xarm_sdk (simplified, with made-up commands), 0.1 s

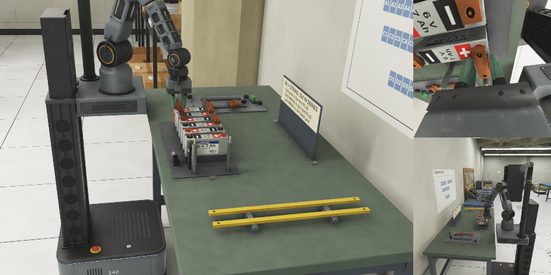R 301 -198 118, 0 0 -100, -100 -1 0, 30. Base. Camera 55 -1826 739, 20 88 -42, 98 -20 4
arm.set_servo_cartesian([301.2, -198.1, 118.3, -179.8, 0.2, -89.4])
arm.set_gripper_position(273)
base.move(0.0, 0.0, 0.0)

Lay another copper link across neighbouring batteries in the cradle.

arm.set_servo_cartesian([301.1, -198.1, 120.3, -179.8, 0.2, -89.4])
arm.set_gripper_position(327)
